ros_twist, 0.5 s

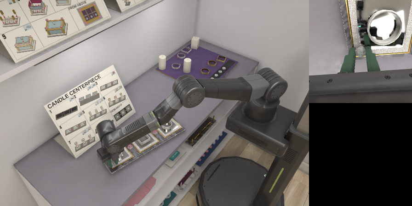R 465 635 37, 0 0 -100, -24 -97 0, 20. Base. Camera -157 1075 1107, 47 -56 -68, -77 -64 -1

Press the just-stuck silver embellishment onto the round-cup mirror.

twist: {linear: {x: 0.002, y: -0.001, z: 0.012}, angular: {x: 0.00, y: 0.00, z: 0.00}}
gripper: {position: 0.031}
cmd_vel: {linear: {x: 0.000, y: 0.000}, angular: {z: 0.000}}
